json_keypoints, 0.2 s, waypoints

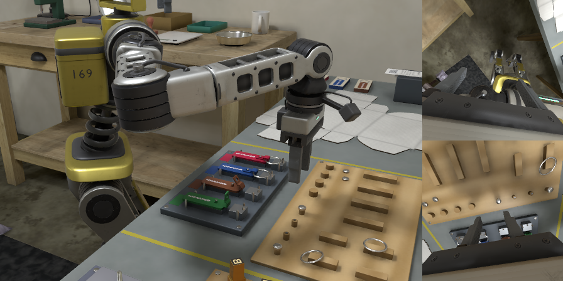R 305 -473 79, 0 0 -100, -68 -74 0, 48. L 180 214 303, 0 0 -100, 0 -100 0, 110. Base. Camera -52 -1162 457, 24 89 -39, 96 -26 0
{"right": {"points": [305.2, -474.0, 199.1, 327.7, -448.4, 79.1, 281.9, -498.4, 79.1]}, "left": {"points": [179.7, 214.3, 422.6, 179.8, 149.2, 302.6, 179.8, 279.2, 302.6]}, "base": [0.0, 0.0, 0.000]}

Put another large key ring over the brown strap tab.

{"right": {"points": [323.4, -522.8, 199.1, 346.2, -498.1, 79.0, 300.4, -548.1, 79.1]}, "left": {"points": [179.9, 214.2, 422.6, 179.9, 149.2, 302.6, 179.9, 279.2, 302.6]}}
